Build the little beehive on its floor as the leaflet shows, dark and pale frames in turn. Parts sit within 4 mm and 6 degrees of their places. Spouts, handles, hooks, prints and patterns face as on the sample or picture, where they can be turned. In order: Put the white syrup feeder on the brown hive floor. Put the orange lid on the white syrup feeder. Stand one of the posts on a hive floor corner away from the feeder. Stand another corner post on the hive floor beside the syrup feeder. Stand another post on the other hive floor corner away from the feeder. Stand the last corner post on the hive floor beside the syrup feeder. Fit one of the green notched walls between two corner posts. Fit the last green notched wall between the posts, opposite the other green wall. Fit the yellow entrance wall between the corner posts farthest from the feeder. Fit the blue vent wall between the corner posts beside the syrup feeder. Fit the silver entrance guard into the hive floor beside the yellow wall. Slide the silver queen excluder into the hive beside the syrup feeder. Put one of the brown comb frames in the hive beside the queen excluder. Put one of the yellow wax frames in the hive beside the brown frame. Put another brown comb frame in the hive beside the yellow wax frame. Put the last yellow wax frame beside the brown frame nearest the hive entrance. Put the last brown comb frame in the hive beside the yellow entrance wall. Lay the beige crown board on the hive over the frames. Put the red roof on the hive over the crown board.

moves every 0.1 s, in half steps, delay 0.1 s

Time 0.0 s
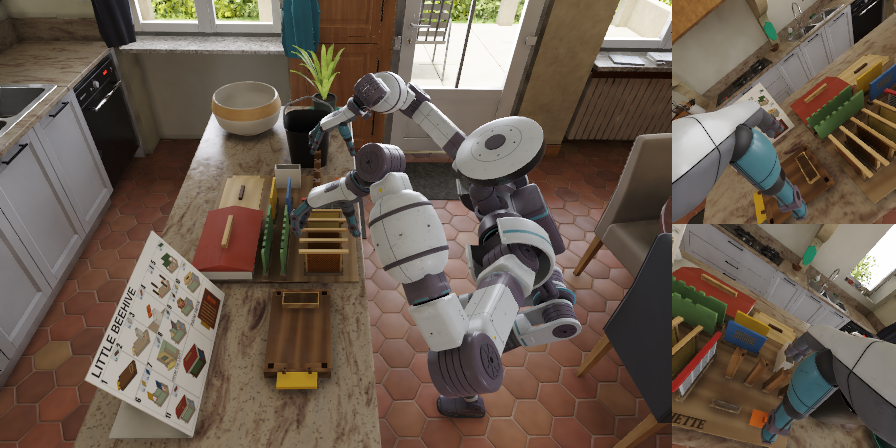C542 R497702585500600500401500513119t521486652i530630654m506630655e579696671 L495679454500600500599500487119t521514652i530370654m506370654e564690367

hold
R500496500 L500496500
R501488499e489508497 L501488499e488504505
R501478499e483510494 L503478500e480502508
R500468500e482502492 L501470501e478494509
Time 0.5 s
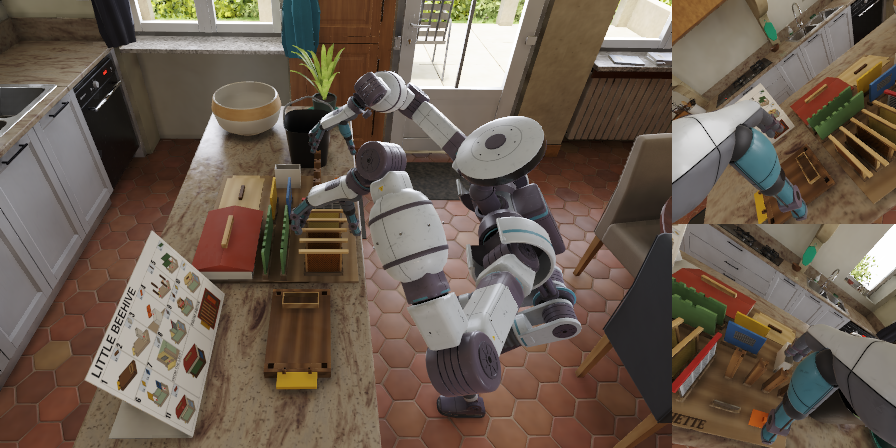C542 R498701585500600500401500513119t521486652i530630654m506630655e578696671 L496677454500600500599500487119t521514652i530370654m506370654e563690367

R500458500e486488491 L501460501e480482511
R503452500e488480490 L501452501e481474512
R503444500501500501500e486474488 L501442499e481468515
R500442500e485472487 L500440500e482468513
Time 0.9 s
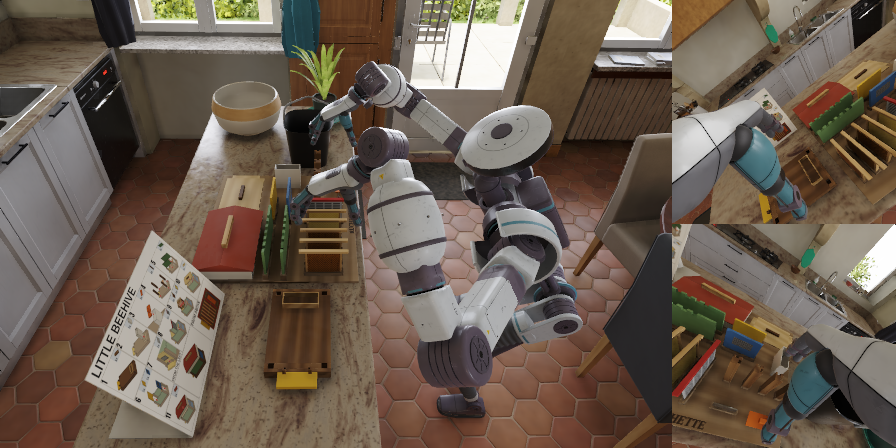C542 R498691585500600500401500513119t521486652i530630654m506630655e574695669 L496668454499600500599501487119t521514652i530370654m506370654e559687370

R499446499e488470487 L500446500e485466514
R497458500e492472491 L499458501499500501500e491470508
R500460500e496472493 L500462500e493470507
R500454500e497466494 L501456501e494464505
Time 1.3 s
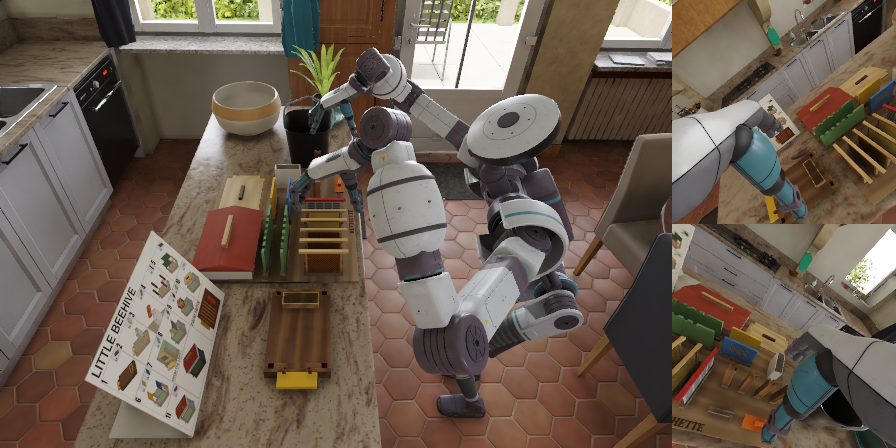C542 R498681585499600500401499513119t521486652i530630654m506630655e572689667 L496657454499600500599501487119t521514652i530370654m506370654e556681372

R501448499e496462493 L501448501e493460510
R501452499e496466493 L501450499e494464508
R501460501e497472494 L500460500e496468504
R500460500e500470494 L500462500e498468504
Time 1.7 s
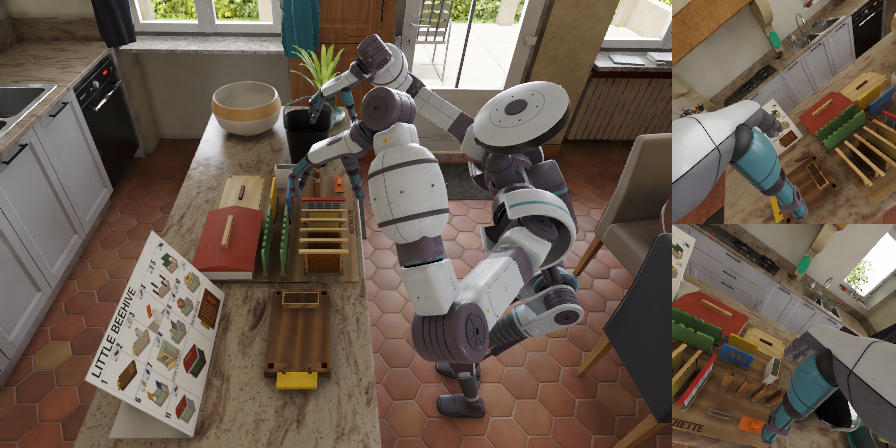C542 R498671585499600500401499513119t521486652i530630654m506630655e571682665 L496647453499600500599501487119t521514652i530370654m506370654e555673374

R500458500e500466494 L500458500e497466506
R500454500e500464494 L500454500e497464506
R501450499e502460493 L503450500501500501500e498458507
R501448499e502458493 L503448500e500456506
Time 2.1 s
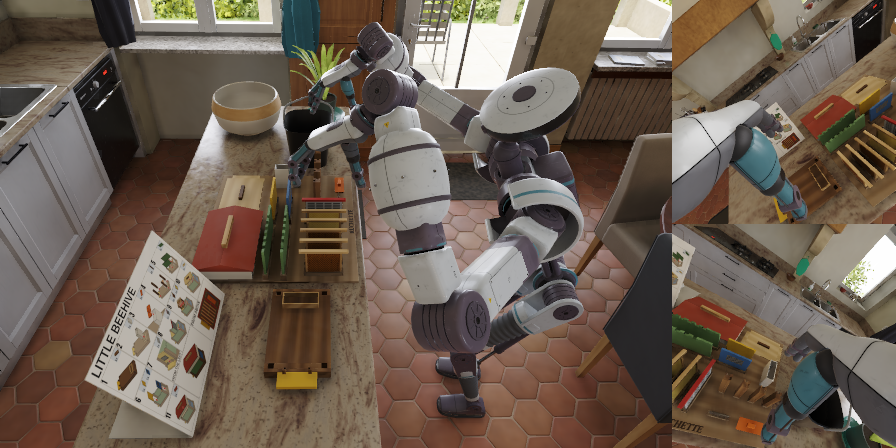C542 R498662585499600500401499513119t521486652i530630654m506630655e571675664 L496638454499600500599501487119t521514652i530370654m506370654e554666375

R501448499e503458492 L501450499e501456507
R500452500e505460493 L500452500e503456506
R499456501e507462493 L500456500e503458506
R500456500e506464492 L499454501e502458509
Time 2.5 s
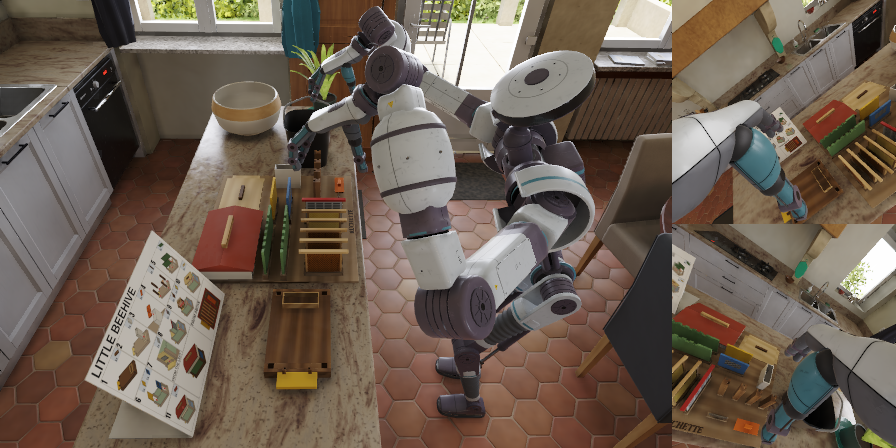C542 R498651585499600500401499513119t521486652i530630654m506630655e572664662 L496627453498600500599502487119t521514652i530370654m506370654e554655377

R500456500e506464489 L499454501e502460509
R500464500e509470489 L497464500e507464507
R497476500e514474492 L497478500499500499500e511470503
R494488500e509488492 L496488501e505484506
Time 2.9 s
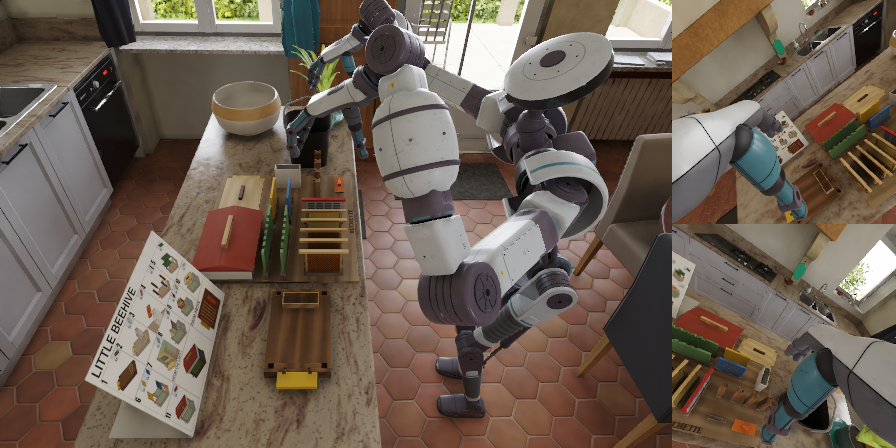C542 R498643585499600500401499513119t521486652i530630654m506630655e573659660 L496620454499600500599501487119t521514652i530370654m506370654e555649378

R493502501e498506491 L494500503e494502508
R496510501499500499500e492516494 L493508501e491512508
hold
L501492499500500500500
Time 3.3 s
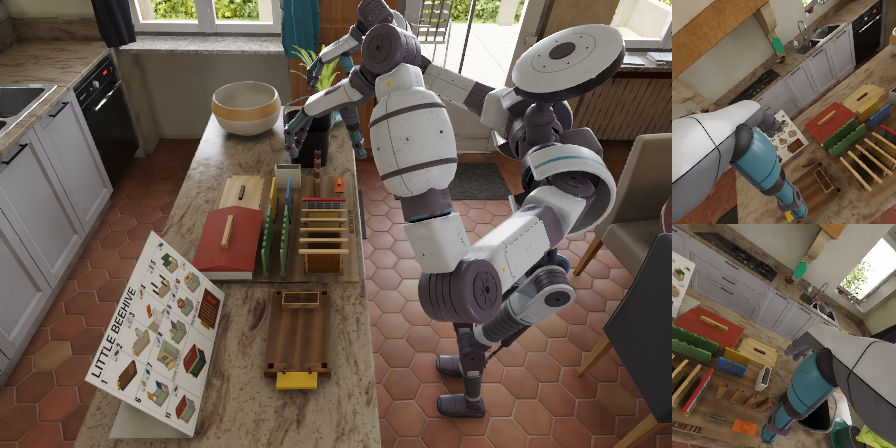C542 R497645585500600499401500513119t521486652i530630654m506630655e573659659 L495621454500600500599500487119t521514652i530370654m506370654e555648379

hold
hold
B500502502
B501507505
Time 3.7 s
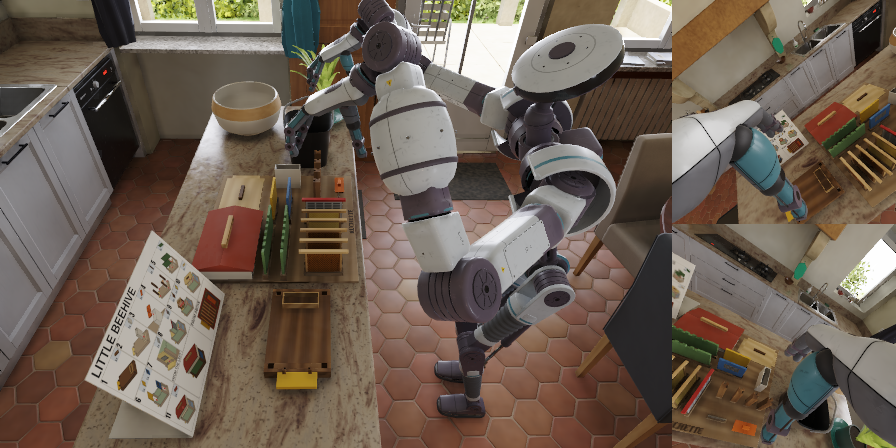C542 R498644585499600499401500513119t521486652i530630654m506630655e573659658 L496620453500600500599500487119t521514652i530370654m506370654e555648379

B503513510
B504519515
B505524519
B506529522
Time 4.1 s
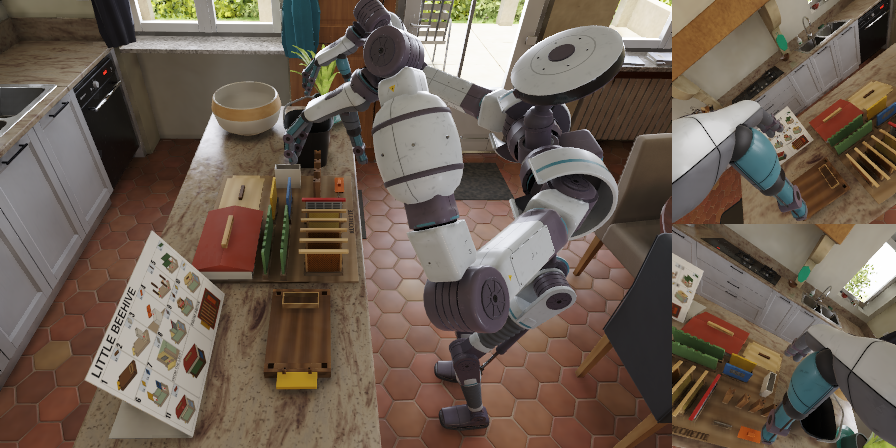C542 R492644573500600499400500509119t521486652i530630654m506630655e566659649 L495620441500600499600500491119t521514652i530370654m506370654e558648369

B506533525
B506536528
B507537530
B507538530
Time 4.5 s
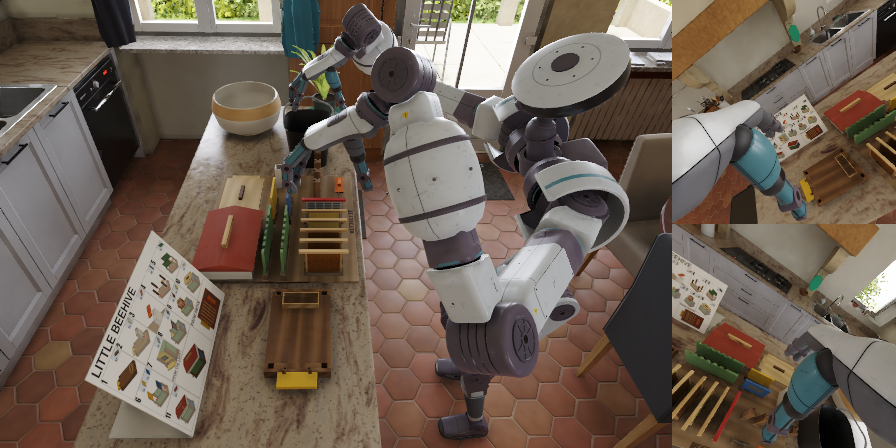C542 R485644549500600499400500503119t521486652i530630654m506630655e555659633 L497620418500600500600500497119t521514652i530370654m506370654e563648354

B507538530
B507538529
B507535528
B506532526
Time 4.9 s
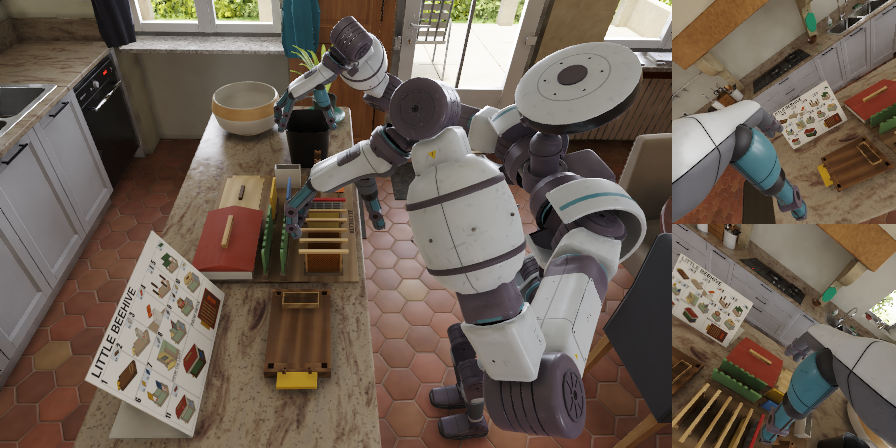C542 R478644516500600500400500493119t521486652i530630654m506630655e538659603 L502620386500600500600500507119t521514652i530370654m506370654e575648326

R500498503500500500500 B505528523
B505524519
B504519515
B503514510
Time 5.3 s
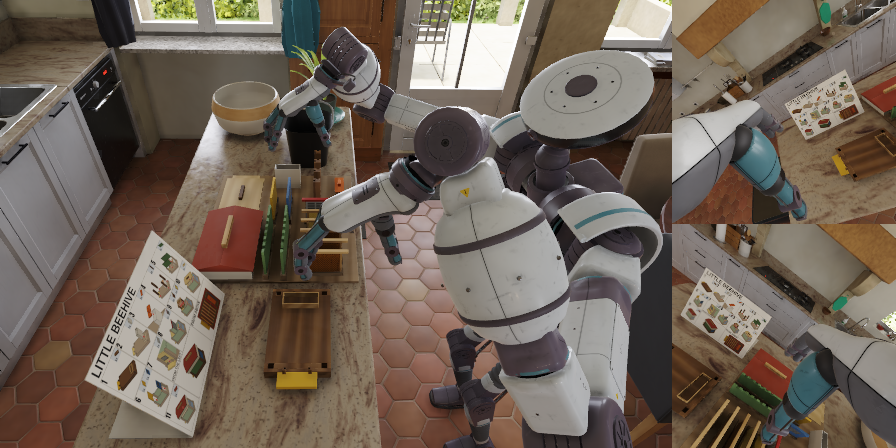C542 R475643495500600500401500487119t521486652i530630654m506630655e529658586 L506620367500600500599500512119t521514652i530370654m506370654e583648312

B501507506
hold
R502500509
hold
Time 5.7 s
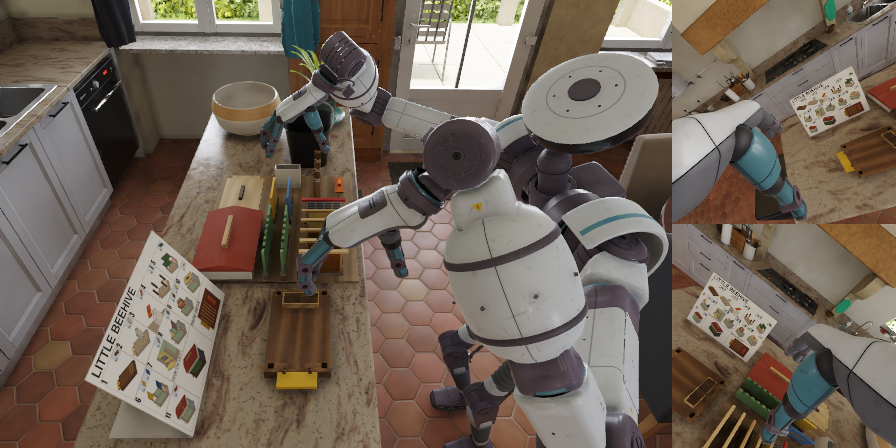C542 R474643492500600500401500486119t521486652i530630654m506630655e528658583 L507620365500600500599500514119t521514652i530370654m506370654e584648309

hold
hold
hold
R498504507t500503501i500497501m500497500e509496513 L505500487e514496492
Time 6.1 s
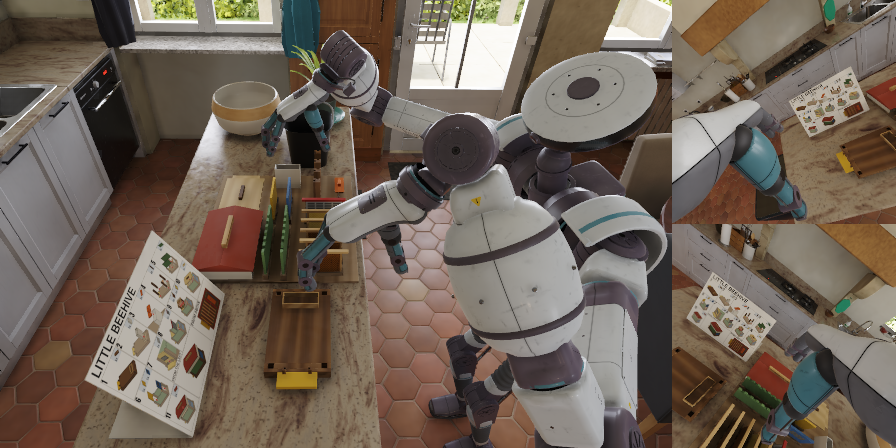C542 R475643492500600499401500486119t521486652i530630654m506630655e528659583 L507620365500600500599500513119t521514652i530370654m506370654e584648309

R496512525t500505501i500495501m500495500e521492529 L514498479e532492484
R492522548m500495500e542486557 L527498459e562484470
R492534565t500504501i500495500m500495500e558486575 L539498439e591480460
R487544583500502500500t500504500i500496500m500495500e566502580 L550498416e612480456
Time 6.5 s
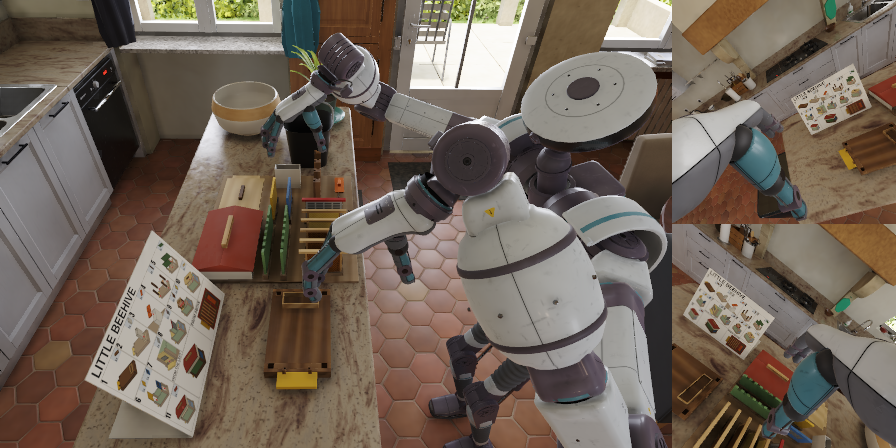C542 R473648500500600500401500486112t522492653i530623655m506625654e536656593 L511620357500600499599500513119t521514652i530370654m506370654e596645304

R485550593500504500500t500509502i500495501m500498500e568520573 L556496402e609494459
R482556598t500500499i500499500m500499500e568530568 L558500395e598512464
R479558601500504500500t500502500i500499500m500498500e571530565 L554502396e586520469
R477558602500504500500t500510501i500493501m500495500e570526561 L552502397e580518478
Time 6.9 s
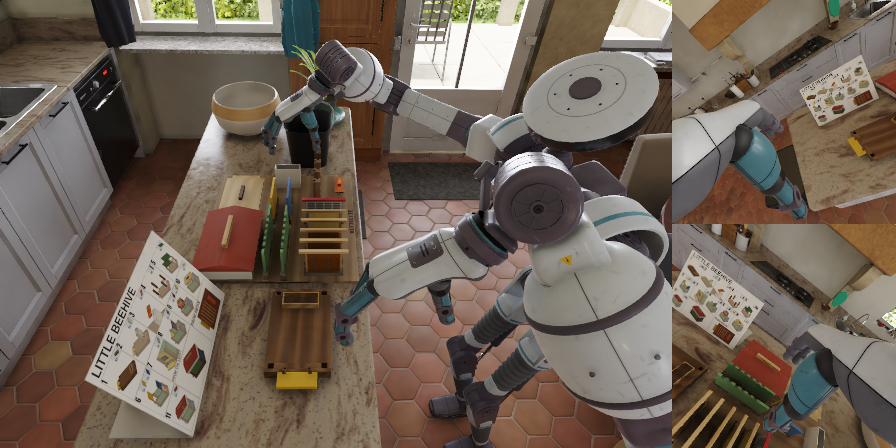C542 R469659520500600500401500489104t522496653i530620655m506622654e549661608 L523620337500600500599500513119t521514652i530370654m506370654e616646297

R479556601500504500500t500499500i500501500m500499500e569524554 L554498399
R482556601500504500500i500503499e565528546 L552500409
R483552600500504500500 L546498423
R482558601500504500500 L531502445
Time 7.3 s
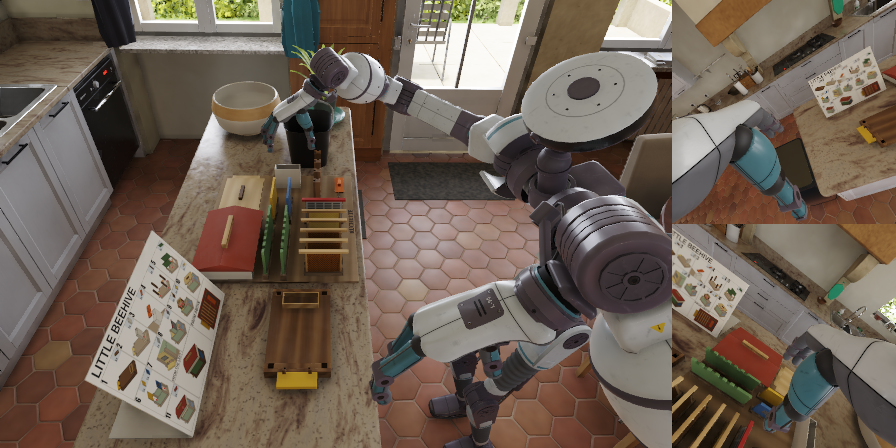C542 R465669538500600500400500491103t522497654i530620655m506620654e560665616 L533620320499600500599501513119t521514652i530370654m506370654e628648295

R479554601500504500500 L517498468
R477556602500504500500 L505500487
R479560601500504500500 L500500497
R480558600501504501500
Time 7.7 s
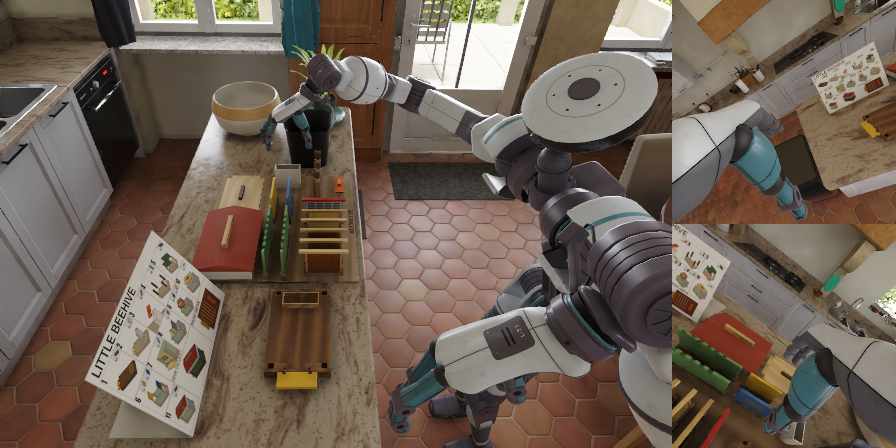C542 R461680559500600500400500493105t522495654i530621654m506620654e572667623 L536620314500600500599500513119t521514652i530370654m506370654e634650294

R482558598501504501500
R482560596500504500500
R482566593500504500500
R484572586500504500500e535494514
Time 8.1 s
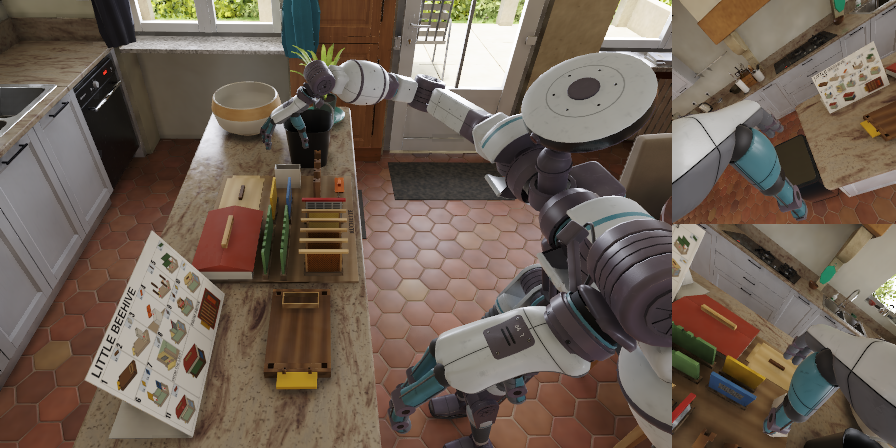C542 R457693578501600500400501496105t522495654i530621654m506620654e582668628 L536620314500600500599500513119t521514652i530370654m506370654e633650294

R484576577501504501500
R487580566
R489586553501502501500
R493584537
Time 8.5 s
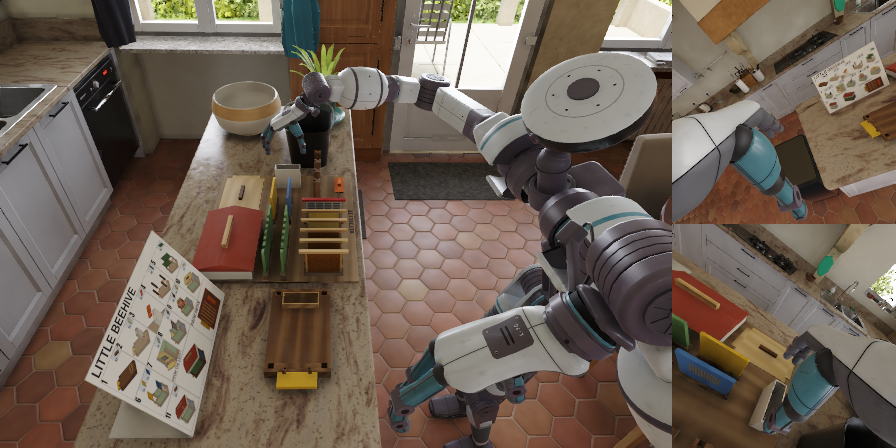C542 R454709594501600500400501498105t522495654i530621654m506620654e587668630 L536620314500600500599500513119t521514652i530370654m506370654e633650294

R496576522
R500556511
R500536506
R500516500
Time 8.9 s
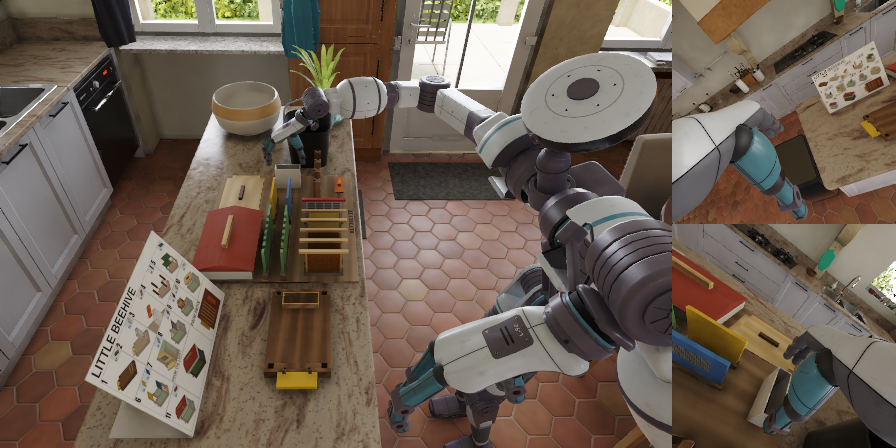C542 R453722598500600500400500499105t522495654i530621654m506620654e589669631 L536620314500600500599500513119t521514652i530370654m506370654e633650294

hold
hold
hold
hold
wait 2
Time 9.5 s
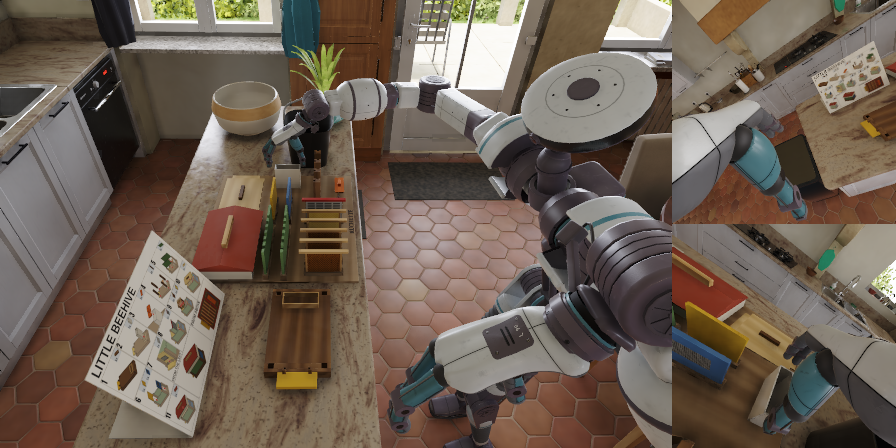C542 R453724598500600500400500499105t522495654i530621654m506620654e589670631 L536620314500600500599500513119t521514652i530370654m506370654e633650294

L499500501
R500498503
hold
R500500500
hold
R500504500
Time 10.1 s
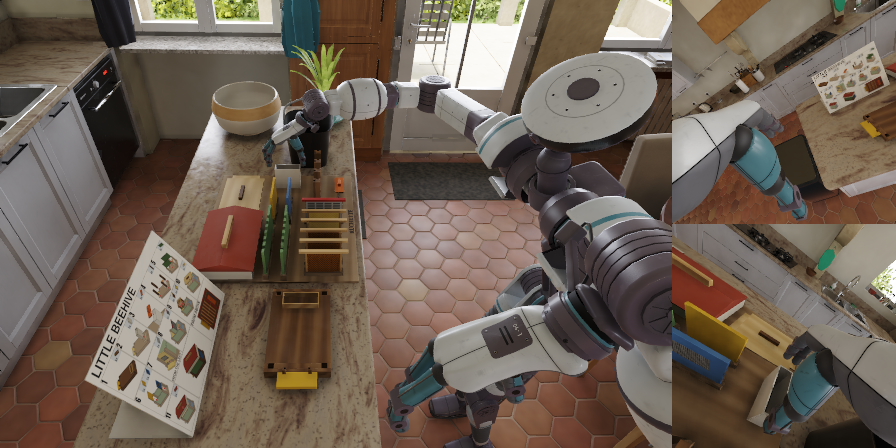C542 R453724598500600500400500499105t522495654i530621654m506620654e589670631 L536620314500600500599500513119t521514652i530370654m506370654e633650294

R503512503
R503524503t500502500i500496500m500496500
R501534501t500504500i500494500m500495500
R501536501i500494500m500495500
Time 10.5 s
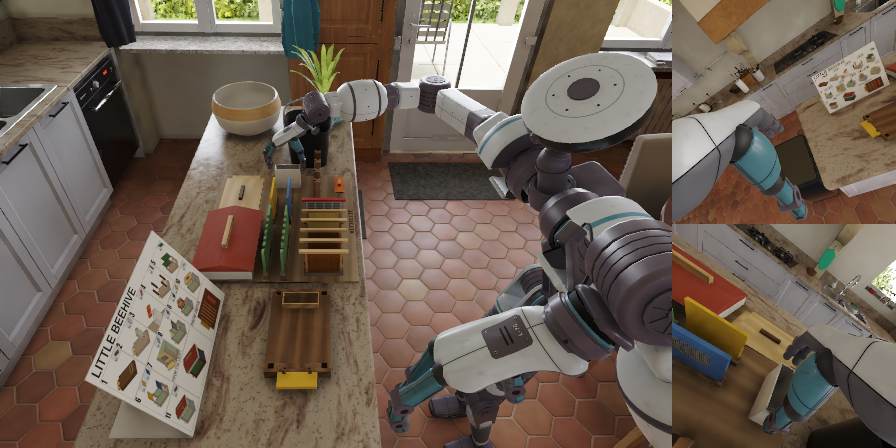C542 R453727599500600500400500499101t522496654i530618654m506618654e590670631 L536620314500600500599500513119t521514652i530370654m506370654e633650294

R500528500t500503500i500494500m500495500
R500518500t500504500i500494500m500495500
R500510500t500499500i500499500m500495500
Rt500502500i500498500m500499500
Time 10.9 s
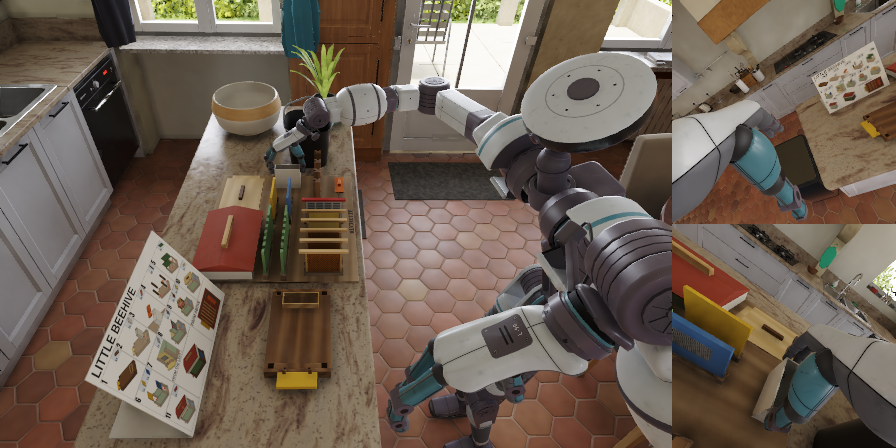C542 R453732599500600500400500499093t522499653i530613654m506613654e590671631 L536620314500600500599500513119t521514652i530370654m506370654e633650294

Rt500508501i500494501m500499500
R500502500t500515501i500491501m500497500
R500502500t500515501i500490501m500496500
Rt500515501i500490500m500495500
R500496500t501515501i500489500
R499488501
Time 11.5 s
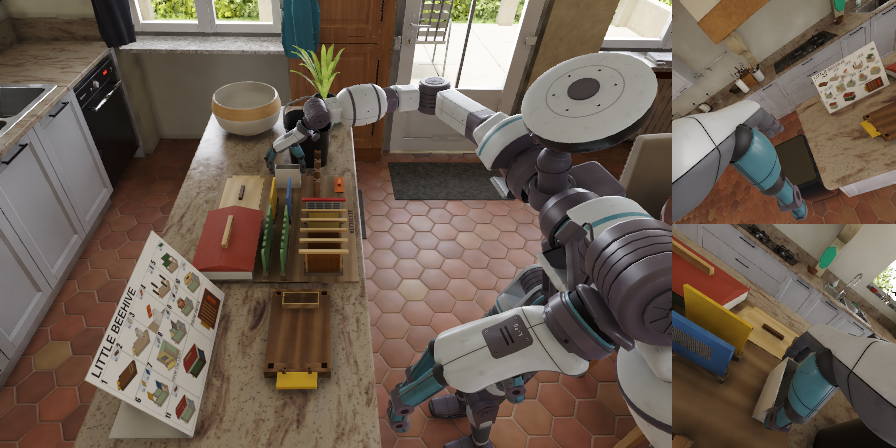C542 R454732599500600500400500499091t521500653i530612655m506612654e590671631 L536620314500600500599500513119t521514652i530370654m506370654e633650294

R500468500
R500444497
R502424490
R502412479
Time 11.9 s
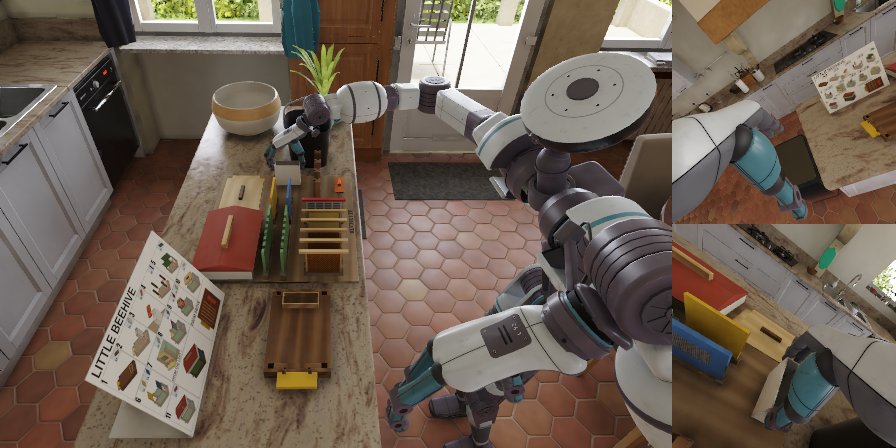C542 R453724598500600500400500499091t521500653i530611654m506612654e590670631 L536620314500600500599500513119t521514652i530370654m506370654e633650294

R506412465
R505414449e485488495
R508428435499500499500
R509440424
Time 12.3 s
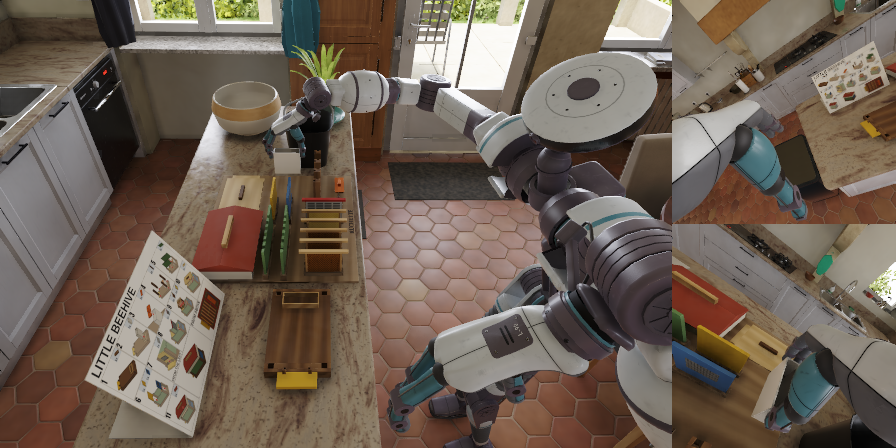C542 R455709592500600500400500499091t521500653i530611654m506612654e588668630 L536620314500600500599500513119t521514652i530370654m506370654e633650294

R512460413
R512470401500500500500
R513478393
R514486386
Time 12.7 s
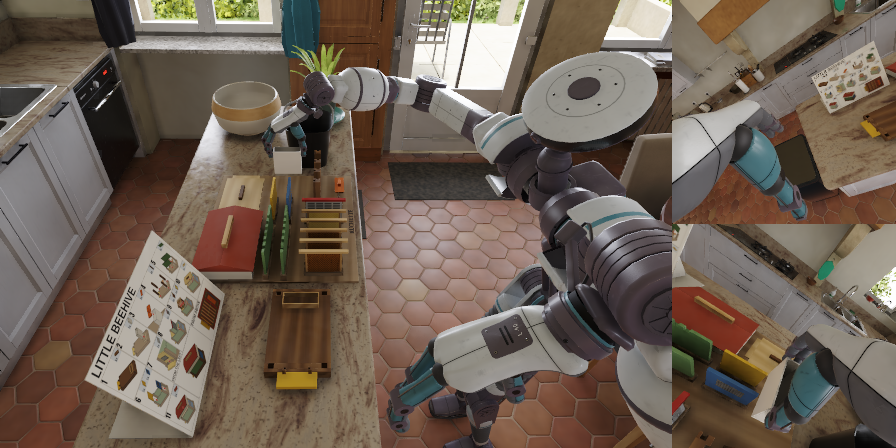C542 R457699572500600500400500499091t521500653i530611654m506612654e581669627 L536620314500600500599500513119t521514652i530370654m506370654e633649294

R516494385e451512477
R516498385e449512474
R514496386e445514469
R514496386e439518464
